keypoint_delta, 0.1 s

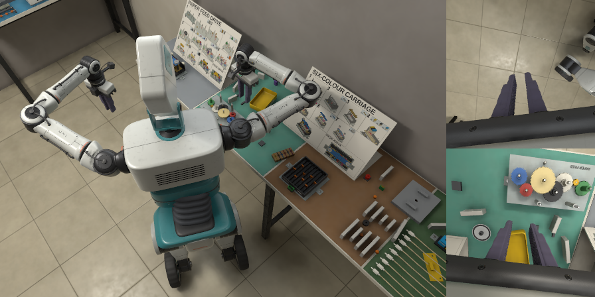R 30 1226 1129, -1 100 0, -62 -1 78, 34. L -582 1212 1082, 0 100 0, 86 0 -50, 19. Base. Camera 2150, -5 82 57, 100 6 0

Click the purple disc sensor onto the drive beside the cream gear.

R533500538501500501504500503 L500500500500500500500500500 B500500500
